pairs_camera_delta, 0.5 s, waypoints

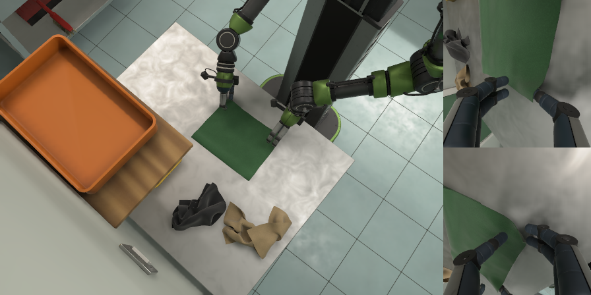R 17 -166 1401, 5 55 83, 22 -82 53, 29, tips 0 -24 145, 12 21 146, -12 22 146. L 185 -29 1353, -42 68 60, 48 -40 78, 28, tips 0 24 145, 12 -22 146, -12 -20 146. Base. Camera 2141, 0 -28 -96

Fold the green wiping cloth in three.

R: position x=+8 y=-14 z=+3 rotation rx=+0.0 ry=+0.0 rz=+0.0 grip=+2 thumb thumb_x=+0 thumb_y=+0 thumb_z=+1 index index_x=+0 index_y=+3 index_z=+0 middle middle_x=+0 middle_y=+2 middle_z=+0 | L: position x=+2 y=-4 z=-3 grip=+3 thumb thumb_x=+0 thumb_y=+2 thumb_z=+0 index index_x=+0 index_y=-1 index_z=+1 middle middle_x=+0 middle_y=-3 middle_z=+1 | base forward=+0 left=+0 turn_left=+0.0
